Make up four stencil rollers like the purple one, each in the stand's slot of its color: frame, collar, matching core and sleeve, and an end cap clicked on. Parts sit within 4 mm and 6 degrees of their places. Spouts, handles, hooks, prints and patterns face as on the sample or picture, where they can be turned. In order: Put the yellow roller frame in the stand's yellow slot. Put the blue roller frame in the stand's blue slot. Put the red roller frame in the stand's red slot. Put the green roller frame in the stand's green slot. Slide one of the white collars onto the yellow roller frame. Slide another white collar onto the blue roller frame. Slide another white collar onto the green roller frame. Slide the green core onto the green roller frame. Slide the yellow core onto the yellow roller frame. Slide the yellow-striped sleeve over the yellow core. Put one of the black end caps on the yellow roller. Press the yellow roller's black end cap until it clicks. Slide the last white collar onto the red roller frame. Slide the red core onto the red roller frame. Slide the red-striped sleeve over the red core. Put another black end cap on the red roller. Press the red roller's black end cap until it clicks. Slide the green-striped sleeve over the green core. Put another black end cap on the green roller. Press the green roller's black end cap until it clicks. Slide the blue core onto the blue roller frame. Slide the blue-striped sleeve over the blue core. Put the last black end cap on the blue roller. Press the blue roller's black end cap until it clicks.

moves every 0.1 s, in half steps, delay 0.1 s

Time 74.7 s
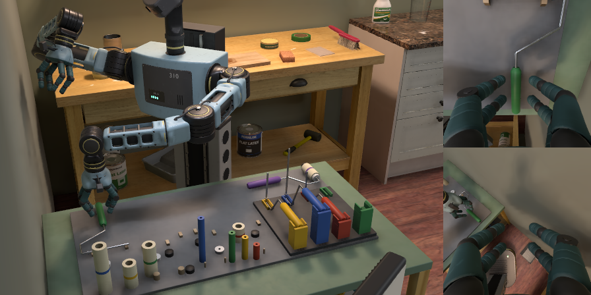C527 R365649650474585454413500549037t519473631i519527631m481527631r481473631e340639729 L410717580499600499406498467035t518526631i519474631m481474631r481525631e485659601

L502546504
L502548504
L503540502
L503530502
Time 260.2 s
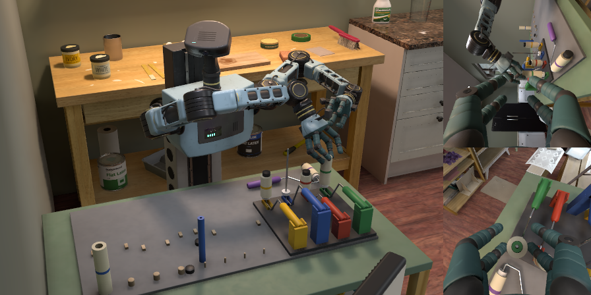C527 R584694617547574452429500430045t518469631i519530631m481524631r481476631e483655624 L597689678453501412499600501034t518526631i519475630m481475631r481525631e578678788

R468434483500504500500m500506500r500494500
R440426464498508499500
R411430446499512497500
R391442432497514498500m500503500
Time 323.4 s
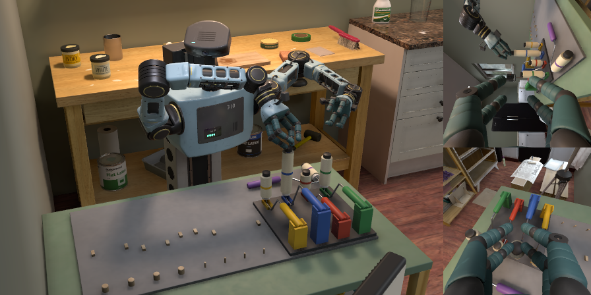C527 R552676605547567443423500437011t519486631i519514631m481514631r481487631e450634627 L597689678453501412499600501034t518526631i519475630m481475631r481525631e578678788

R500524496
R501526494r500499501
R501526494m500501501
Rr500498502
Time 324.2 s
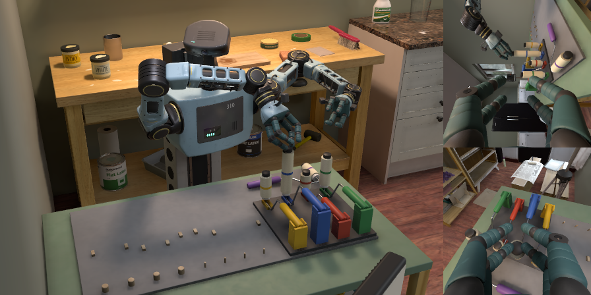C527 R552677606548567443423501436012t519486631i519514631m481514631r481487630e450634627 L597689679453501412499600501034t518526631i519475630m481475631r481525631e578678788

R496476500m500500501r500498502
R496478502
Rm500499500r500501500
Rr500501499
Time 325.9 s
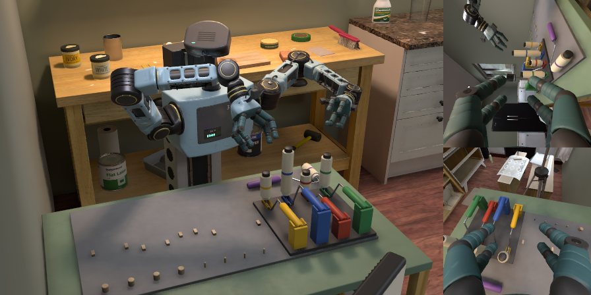C527 R525667588539571442416501445069t519457631i519542631m481543631r481458631e430639623 L597689678453501412499600501034t518526631i519475630m481475631r481525631e578678788

R400510433506514506500
R411520442504512505500e449548481
R436532459502510504500e460544481
R461538476
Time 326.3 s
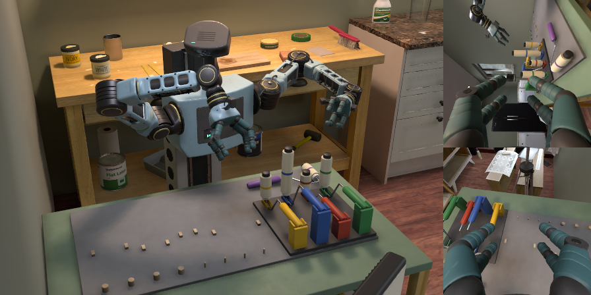C527 R509669577533574441413501452069t519457631i519542631m481543631r481458631e419646619 L597689678453501412499600501034t518526631i519475630m481475631r481525631e578678788

R483528490
R494514499500502500500
hold
hold
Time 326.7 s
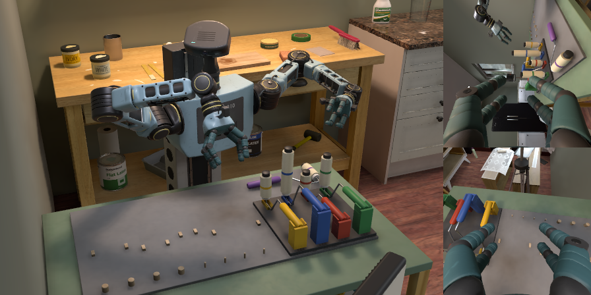C527 R506674574531574441411500454069t519457631i519542631m481543631r481458631e415651617 L597689678453501412499600501034t518526631i519475630m481475631r481525631e578678788

hold
hold
hold
hold
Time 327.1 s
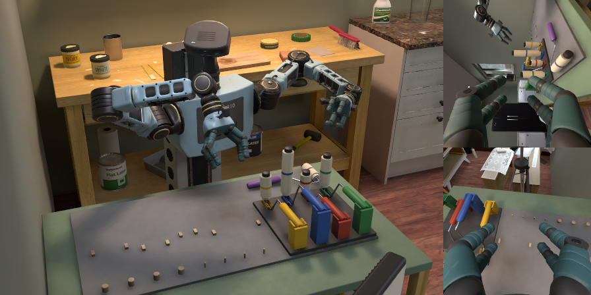C527 R506674575531574441411500454069t519457631i519542631m481543631r481458631e415651617 L597689678453501412499600501034t518526631i519475630m481475631r481525631e578678788

hold
hold
hold
hold
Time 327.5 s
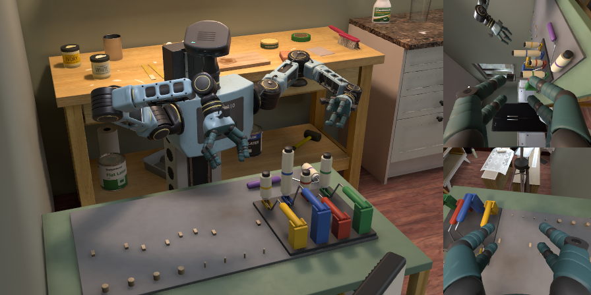C527 R506674575531574441411500454069t519457631i519542631m481543631r481458631e415651617 L597689678453501412499600501034t518526631i519475630m481475631r481525631e578678788

done
